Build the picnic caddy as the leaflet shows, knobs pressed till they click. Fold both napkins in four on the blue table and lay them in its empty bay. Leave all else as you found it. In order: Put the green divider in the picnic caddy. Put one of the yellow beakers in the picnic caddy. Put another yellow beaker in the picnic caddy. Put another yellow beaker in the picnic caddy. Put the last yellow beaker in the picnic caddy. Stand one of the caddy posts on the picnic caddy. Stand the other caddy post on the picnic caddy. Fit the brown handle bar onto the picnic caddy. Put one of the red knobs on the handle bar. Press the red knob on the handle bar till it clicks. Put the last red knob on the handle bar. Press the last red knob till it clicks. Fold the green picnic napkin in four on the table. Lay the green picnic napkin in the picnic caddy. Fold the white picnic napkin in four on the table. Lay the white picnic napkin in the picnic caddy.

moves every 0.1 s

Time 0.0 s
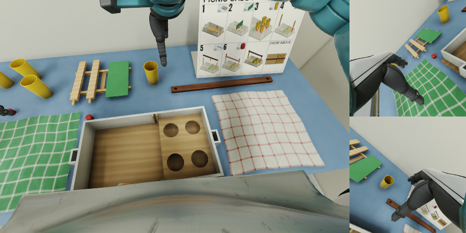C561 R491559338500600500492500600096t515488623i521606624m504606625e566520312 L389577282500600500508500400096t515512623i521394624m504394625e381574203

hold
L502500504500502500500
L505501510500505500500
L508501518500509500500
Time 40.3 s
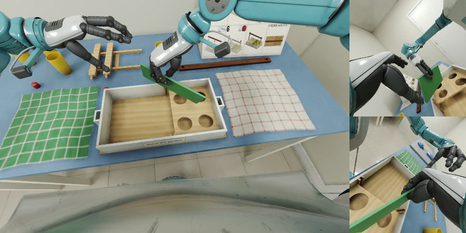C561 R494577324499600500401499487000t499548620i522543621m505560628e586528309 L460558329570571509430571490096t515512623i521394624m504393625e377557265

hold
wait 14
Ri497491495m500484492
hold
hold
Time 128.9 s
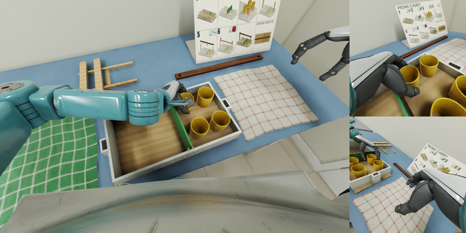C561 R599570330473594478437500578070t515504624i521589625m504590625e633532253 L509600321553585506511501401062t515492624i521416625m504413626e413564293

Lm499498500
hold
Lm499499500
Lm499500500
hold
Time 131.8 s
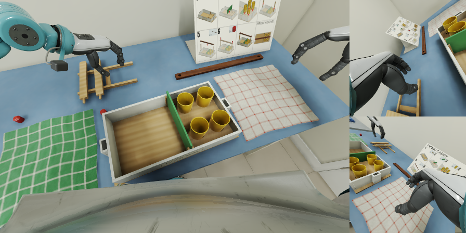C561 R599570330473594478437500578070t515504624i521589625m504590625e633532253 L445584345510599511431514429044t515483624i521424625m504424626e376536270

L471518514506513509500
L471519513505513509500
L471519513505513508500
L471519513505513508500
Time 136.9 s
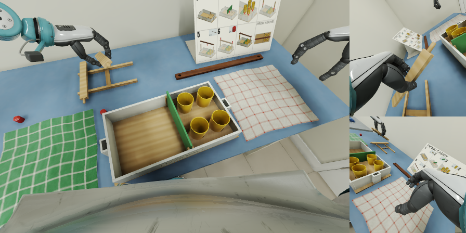C561 R599571330473594478437500578070t515504624i521589625m504590625e633532253 L439578351527596512430528435025t515476624i522436625m504436626e375538268

L515485494496494491500
L515485494496494491500
L516484494496493491500
L516485494495493491500i499509498m501508497e498492497
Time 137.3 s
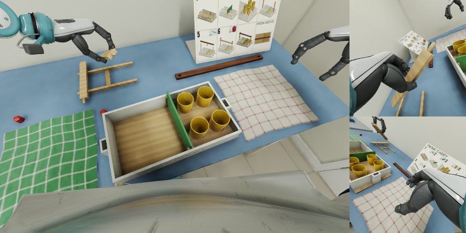C561 R599571330473594478437500578070t515504624i521589625m504590625e633532253 L446571349539592509441532426025t515476624i522436625m504436626e374537267

L516486494496493491500
L517487494496493491500
L519488493496493491500
L522490493496493491500
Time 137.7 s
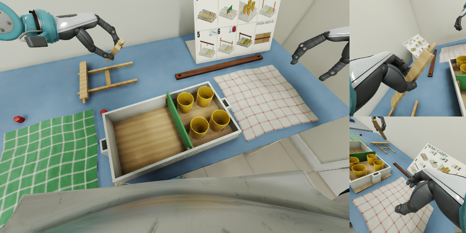C561 R599571330473594478437500578070t515504624i521589625m504590625e633532253 L454566346550586508454535418025t515476624i521436625m504436626e373534266

L525491493496493491500
L527492493495493491500
L528493493495493491500
L528494492496493491500
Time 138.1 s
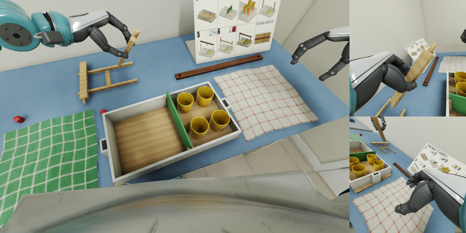C561 R599571330473594478437500578070t515504624i521589625m504590625e633532253 L466563343560580508467534412025t515476624i521436625m504436626e375532269

L528495492496493491500
L528495493495493491500
L528494493495493491500
L528494493496492491500e510515513
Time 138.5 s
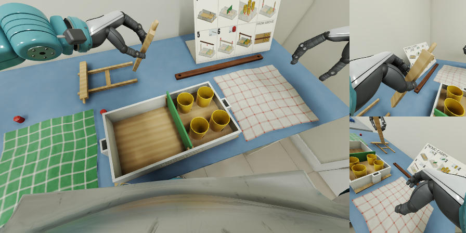C561 R599571330473594478437500578070t515504624i521589625m504590625e633532253 L479560339569572510481531407025t515476624i521436625m504436626e378536273

L528494492496492491500
L528494492496493491500
L528494493496493491500
L528494493496493491500
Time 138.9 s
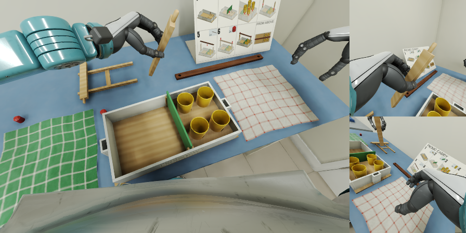C561 R599571330473594478437500578070t515504624i521589625m504590625e633532253 L491557336576563514495527404025t515476624i521436625m504436626e384544280

L528494492496493491500
L528494492496493491500e524516518
L529494493496493491500e527515518
L529494493496493491500e530516517
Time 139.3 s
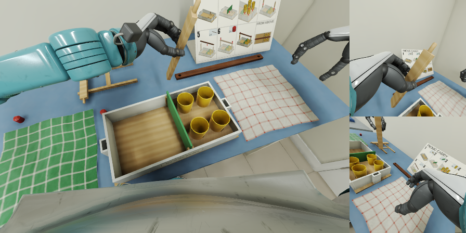C561 R599571330473594478437500578070t515504624i521589625m504590625e633532253 L504554333582553519509521403025t515476624i521436625m504436626e395551288

L528495492496493491500e532516516
L528496491496493491500e534516515
L529496492496493491500e536515514
L530497491496494492500e539514512
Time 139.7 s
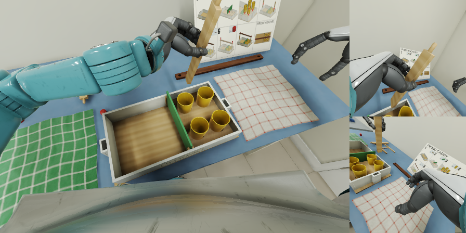C561 R599570330473594478437500578070t515504624i521589625m504590625e633532253 L516552330587543525521513403025t515476624i521436625m504436626e409558294

L531500490497494493500e540513510
L532503490497495494500
L532504489497496495500
L532504489498496495500
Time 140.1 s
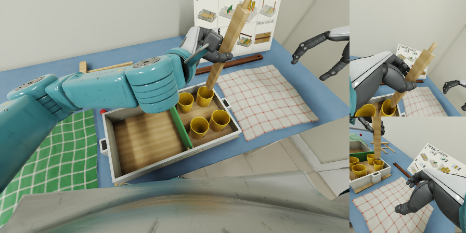C561 R599570330473594478437500578070t515504624i521589625m504590625e633532253 L530552325588537529529506404025t515476624i521436625m504436626e427564297

L532505489498495494500e540510500
L532508489497495494500e538509497
L529511490497496495500e532504497
L519518493e517500499
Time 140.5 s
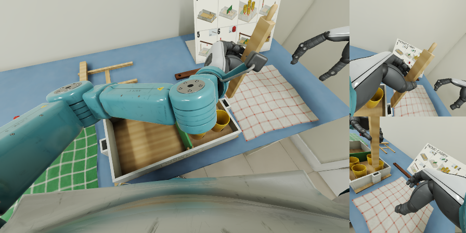C561 R599571330473594478437500578070t515504624i521589625m504590625e633532253 L543557321589531534535500406025t515476624i521436625m504436626e443567297

L508525497500499499500e503504499
L502522500e498510495
L500516500e498513493
L500508499
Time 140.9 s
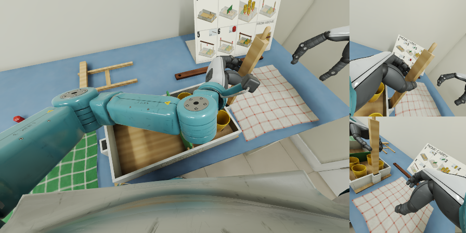C561 R599570330473594478437500578070t515504624i521589625m504590625e633532253 L544565321589531534536500407025t515476624i521436625m504436626e443571295

L500503500
hold
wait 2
L500501501500500501500
hold
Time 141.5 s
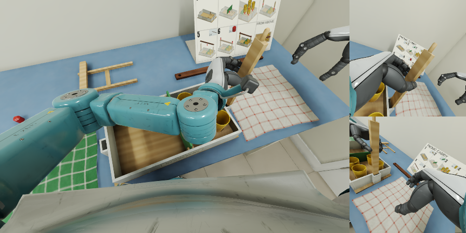C561 R599570330473594478437500578070t515504624i521589625m504590625e633532253 L544565321589531534536500407025t515476624i521436625m504436626e443571294

L500502501500500501500
L499502501501500501500t502483496
L499502501501500501500
L500501500500500501500
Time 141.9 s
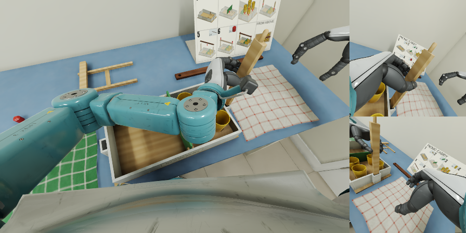C561 R599570330473594478437500578070t515504624i521589625m504590625e633532253 L544566321588532534536502407025t516476624i521436625m504436626e443571294

L500501500
hold
hold
hold
L500500500501500501500
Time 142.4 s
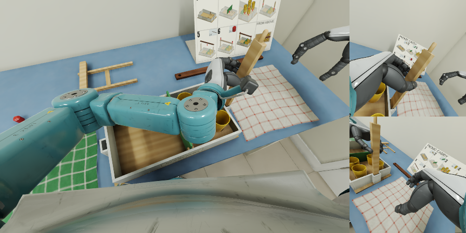C561 R599570330473594478437500578070t515504624i521589625m504590625e633532253 L544566322588533534536502407025t516476624i521436625m504436626e443571294

hold
L500501500501500500500
L500502500501500500500
L499503500
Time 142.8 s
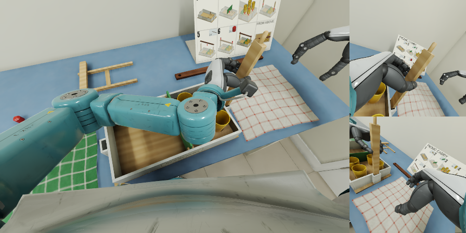C561 R599570330473594478437500578070t515504624i521589625m504590625e633532253 L544567322588533535536504407025t516476624i521436625m504436626e443571294

L499504500
L500505500
L500506500
L500500500
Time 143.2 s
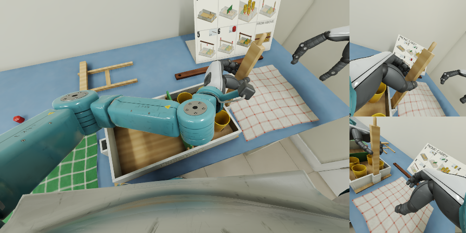C561 R599570330473594478437500578070t515504624i521589625m504590625e633532253 L544568322588533535536504407025t517476624i521436625m505436626e443572294

Lt499484496
hold
L500499500
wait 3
L500501500
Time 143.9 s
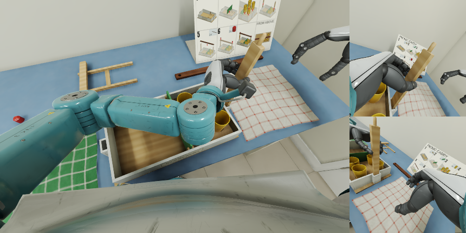C561 R599570330473594478437500578070t515504624i521589625m504590625e633532253 L544568322588533535536503407025t516476624i521436625m504436626e443572294

L500503500
L500505500
L500507500
L500500500500500500500
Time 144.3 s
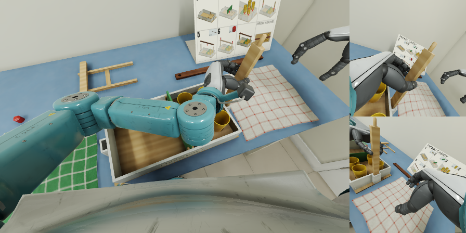C561 R599570330473594478437500578070t515504624i521589625m504590625e634532253 L544569322588532535536504407025t517476624i521436625m505436626e443573294

hold
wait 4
Lt500482495m500508496
L500501500t500479494i500511496m500509496
L500503500
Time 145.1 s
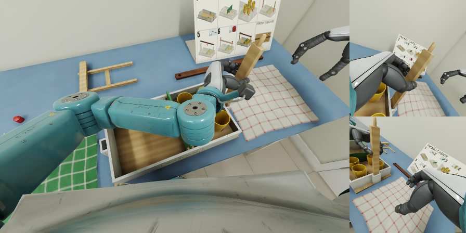C561 R599570330473594478437500578070t515504624i521589625m504590625e633532253 L544568321588532535536504407025t516475624i521436625m504436625e443573293

L499505500
L499506500t500479494
hold
hold
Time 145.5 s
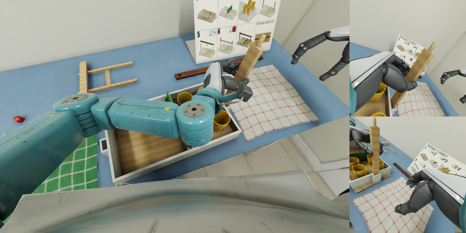C561 R599570330473594478437500578070t515504624i521589625m504590625e633532253 L544569321588531535536504407024t517475624i522436625m504436625e442574293

hold
hold
hold
L500505501
hold
hold
Lt498479494
hold
hold
hold
hold
L500505500
hold
Lt497479494
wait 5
L500506501t497473491i499516495m500512495
L500507501t498470489i499517494
L500508501t498469489i498518494m501513494
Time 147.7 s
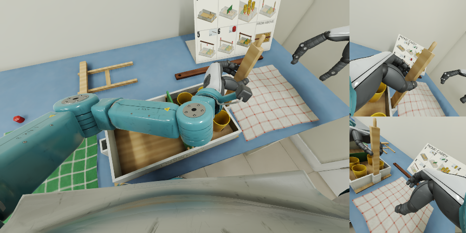C561 R599570330473594478437500578070t515504624i521589625m504590625e634532253 L544569322588531535536504407024t517475624i522436625m504436625e442574293

L500508500
hold
L500508501
L500508501
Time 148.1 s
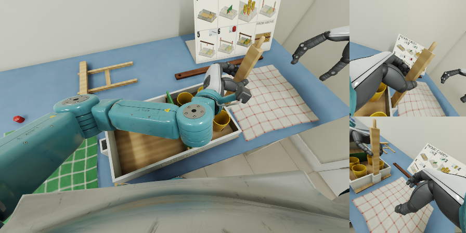C561 R599570330473594478437500578070t515504624i521589625m504590625e634532253 L544570322588531535536504407024t517475624i520436625m505436625e442574293

hold
L500508501
hold
L500508500
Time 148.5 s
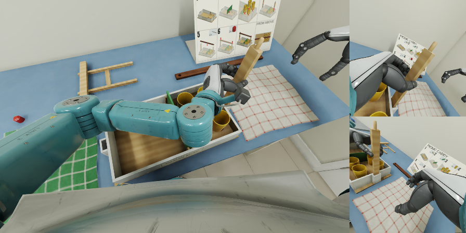C561 R599570330473594478437500578070t515504624i521589625m504590625e634532253 L544571322588531535536504407024t517475624i520436625m505436625e442575292

L500508500
hold
L500508501
L500508501
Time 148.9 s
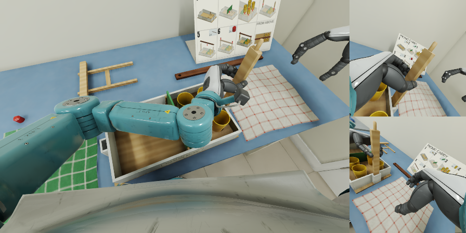C561 R599570330473594478437500578070t515504624i521589625m504590625e634532253 L544571322588531535536504407024t517475624i520436625m505436625e442575292

L500508500t497470489
L500508500
hold
L500508501
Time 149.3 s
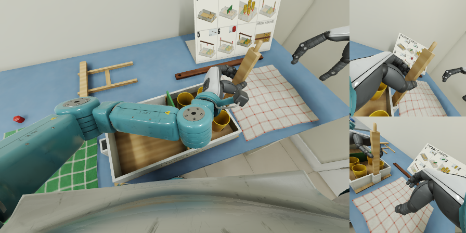C561 R599570330473594478437500578070t515504624i521589625m504590625e634532253 L544572322588531535536504407024t517475624i520436625m505436625e442576292

hold
L500508500
hold
L500507501
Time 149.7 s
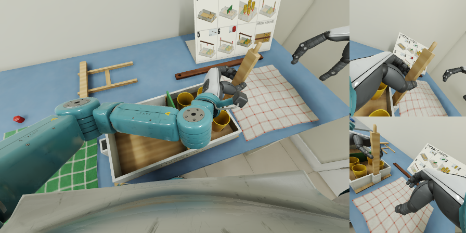C561 R599570330473594478437500578070t515504624i521589625m504590625e634532253 L544573322588531535536504407024t517475624i520436625m505436625e442576292

L500508501
Lt496470489
hold
hold
hold
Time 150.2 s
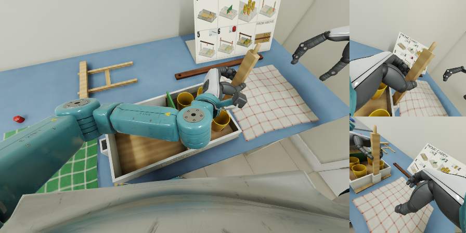C561 R599570330473594478437500578070t515504624i521589625m504590625e633532253 L544574322588531535536504407024t516475624i520436625m505436625e442576291

L499508500
L499510500
L500511501
L500511501
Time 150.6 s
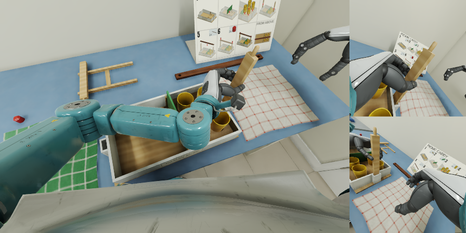C561 R599570330473594478437500578070t515504624i521589625m504590625e634532253 L544575322588531535536504407024t516475624i520436625m505436625e441577291

L500510501
L500510501
L500510501
L500511500
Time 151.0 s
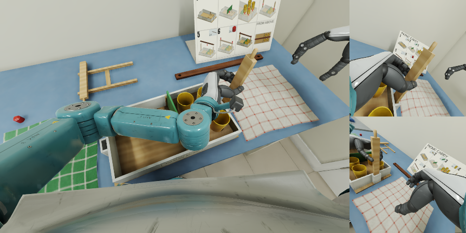C561 R599570330473594478437500578070t515504624i521589625m504590625e634532253 L544577322588531535536504407024t516475624i520436625m505436625e441578290

L500511500
L499511501e500508494
L499510501e500510492
L500510501e500509492
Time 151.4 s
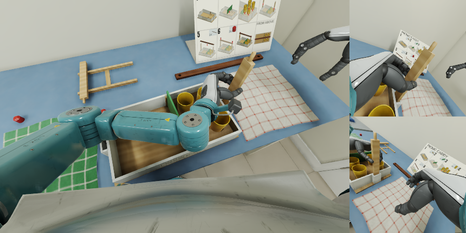C561 R599570330473594478437500578070t515504624i521589625m504590625e634532253 L544579322588531535536504407024t516475624i520436625m505436625e441581288

L500510501
L500511500t495470489i500518494m499512495
L499511501
L499511501
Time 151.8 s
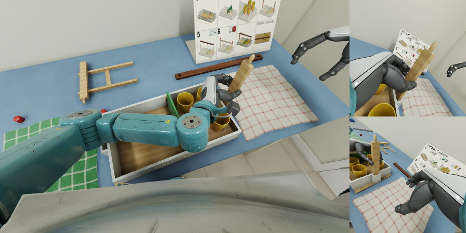C561 R599571330473594478437500578070t515504624i521589625m504590625e633532253 L544581322588531535536504407024t516475624i521436625m504436625e441582287

L499511501
L499511501
L500511501
L500511501
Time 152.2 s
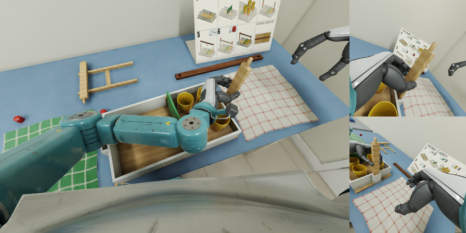C561 R599570330473594478437500578070t515504624i521589625m504590625e634532253 L544583322588531535536504407024t515475624i521436625m504436625e441583286

L499510501
L499510501
L499511501
L499510501
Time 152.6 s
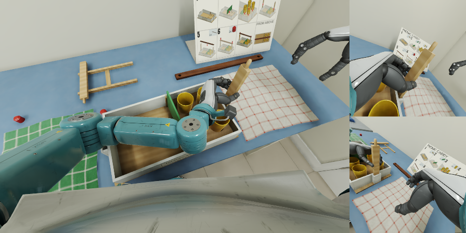C561 R599570330473594479437500578070t515504624i521589625m504590625e634532253 L544584322588531535536504407024t515475624i522436625m504436625e440584285

hold
hold
L499510501
L500511501
L500512501
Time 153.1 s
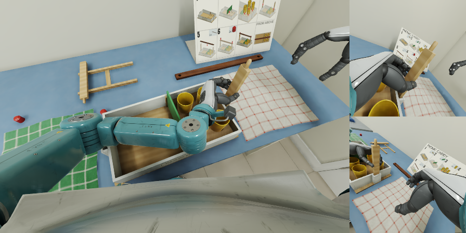C561 R599570330473594479437500578070t515504624i521589625m504590625e634532253 L544585322588531535536504407024t515475624i522436625m504436625e440584285

hold
L499512501
hold
L499512501
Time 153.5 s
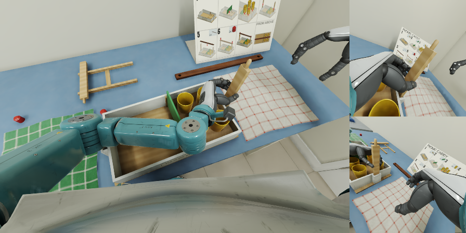C561 R599570330473594478437500578070t515504624i521589625m504590625e634532253 L544585322588531535536504407024t515475624i522436625m504436625e440585285

hold
L500512501
hold
L499510501
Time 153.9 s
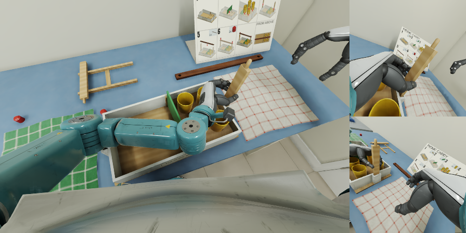C561 R599570330473594479437500578070t515504624i521589625m504590625e634532253 L544586322588531535536504407024t515475624i522436625m504436625e440585285

L499511501
hold
L499512501
hold
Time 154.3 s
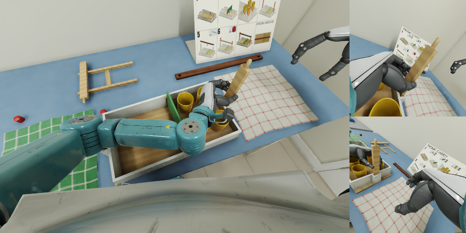C561 R599570330473594479437500578070t515504624i521589625m504590625e634532253 L544587322588531535536504407024t515475624i522436625m504436625e440585284

hold
hold
L500500501500500500500
hold
Lt499470489
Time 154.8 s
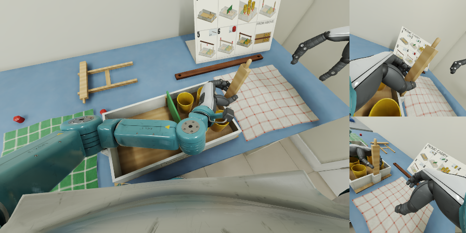C561 R599571330473594478437500578070t515504624i521589625m504590625e633532253 L544586322589530535536504407024t514475624i522436625m503436625e440585284

L500502500
hold
L500500500500500500500
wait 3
Lt500481494i499511496m501508497
Lt500497500i500502500m500501500
Lt500501500i500499500m500499500
Lt500501500i500498500m500498500
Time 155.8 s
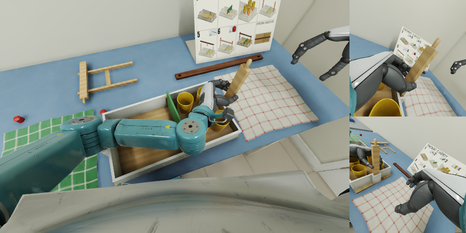C561 R599570330473594478437500578070t515504624i521589625m504590625e633532253 L544587322589530535536504407028t514477625i521434626m503435626e440586284

Lt500501500i500498500m500498500
Lt500502500i500498500m500498500
Lt500506500i500493500m500493500
Lt501510500i500488500m500488500
Lt501507500m501489500
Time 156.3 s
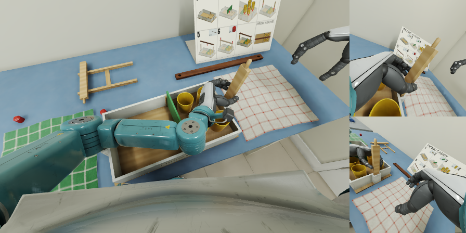C561 R599571330473594478437500578070t515504624i521589625m504590625e633532253 L544587322589530535536504407040t514482625i521427626m503428626e440585284

hold
hold
hold
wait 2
L497500499499500501500
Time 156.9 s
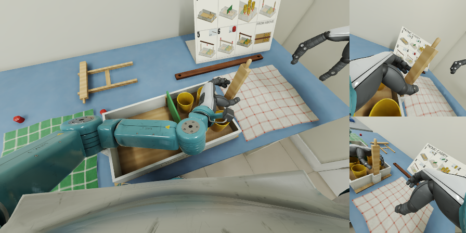C561 R599571330473594478437500578070t515504624i521589625m504590625e633532253 L544587322589530535536504407050t515486624i521421626m504421626e440585284

L490501496499500502500
L481498493499499502500
L473490491e477498501
L468484493501501502500t500498500i500502500m500502500e470492504
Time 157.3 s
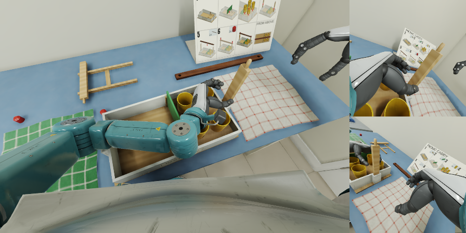C561 R599570330473594478437500578070t515504624i521589625m504590625e633532253 L536585319588533535536503407050t515486624i521421626m504421626e434585284

L467486498503505506500e464485507
L468491504504508509500e460479508
L469494508505509511500e458474507
L473496508504507509500e464476504
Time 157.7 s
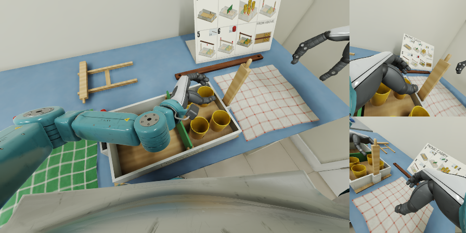C561 R599570330473594478437500578070t515504624i521589625m504590625e633532253 L522580320586542529526513404047t515484624i521423626m504423626e417577287

L485498504502504505500
hold
hold
hold
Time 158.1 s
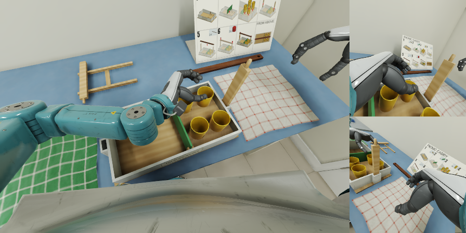C561 R599570330473594478437500578070t515504624i521589625m504590625e633532253 L518580320585545527522515404046t515484624i521423626m504423626e412573287

L492500503502502503500
L484499506503505506500
L475497508504507509500
L469496510505509511500e463467495
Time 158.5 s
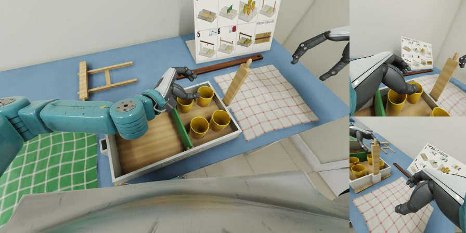C561 R599570330473594478437500578070t515504624i521589625m504590625e633532253 L512580322583551523514521403046t515484624i521423626m504423626e404568286

L467496511505509511500e462463492
L467496510505509511500
L467497510505510512500
L467497511505510513500
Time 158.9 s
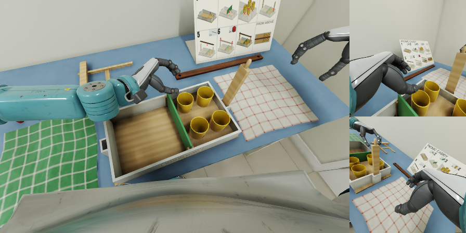C561 R599571330473594478437500578070t515504624i521589625m504590625e633532253 L498579327576563517496530405046t515484624i521423626m504423626e389553282

L467496511505509512500
L467496510505509512500
L467496510505510512500e483462486
L467496511505510512500e488459488
